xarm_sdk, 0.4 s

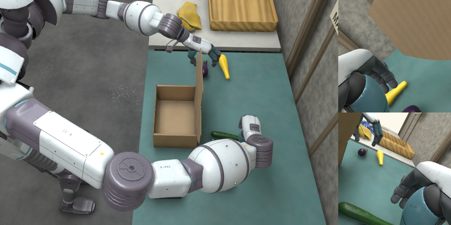R 856 -101 98, -4 28 -96, 23 94 27, 51, tips 21 22 153, 30 93 155, 6 93 155. L 725 292 92, 24 7 -97, -96 14 -23, 64, tips 21 -16 153, 30 -100 155, 6 -101 154. Base. Camera 587 -774 1168, -1 58 -81, 100 3 0
right.set_servo_cartesian([856.4, -101.1, 98.4, 164.4, -5.9, 168.0])
right.set_gripper_position(362)
right.move_thumb(20.9, 22.0, 152.9)
right.move_index(29.7, 92.9, 154.7)
right.move_middle(6.0, 93.4, 154.7)
left.set_servo_cartesian([725.4, 292.0, 92.0, -166.8, 6.0, -97.1])
left.set_gripper_position(459)
left.move_thumb(21.4, -15.9, 153.2)
left.move_index(29.7, -100.4, 154.9)
left.move_middle(5.9, -100.5, 154.4)
base.move(0.0, 0.0, 0.0)

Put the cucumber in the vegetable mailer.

right.set_servo_cartesian([862.4, -94.9, 88.1, 167.1, -4.2, 169.8])
right.set_gripper_position(366)
right.move_thumb(20.8, 22.0, 152.9)
right.move_index(29.7, 93.8, 154.5)
left.set_servo_cartesian([724.9, 291.5, 92.6, -166.8, 5.9, -97.2])
left.set_gripper_position(462)
left.move_thumb(21.6, -15.5, 153.2)
left.move_index(29.7, -100.6, 154.9)
left.move_middle(5.9, -100.5, 154.5)
base.move(0.1, 0.0, 0.0)
